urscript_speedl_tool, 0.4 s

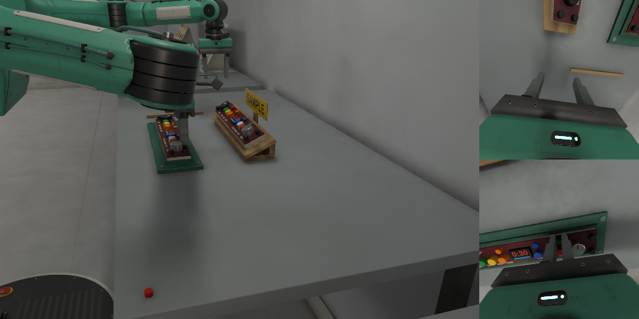R -144 333 972, 0 100 0, 27 0 -96, 11. L -81 234 1370, 0 100 0, -98 0 -21, 60. Base. Camera 1179, 0 37 93, 100 0 0

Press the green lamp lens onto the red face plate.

speedl(in_tool([0.000, 0.000, -0.001, 0.00, 0.00, 0.00]), a=5) # right
rq_move(255) # right
speedl(in_tool([0.000, 0.000, 0.000, 0.00, 0.00, 0.00]), a=5) # left
rq_move(117) # left
set_base([0.000, 0.000, 0.000])
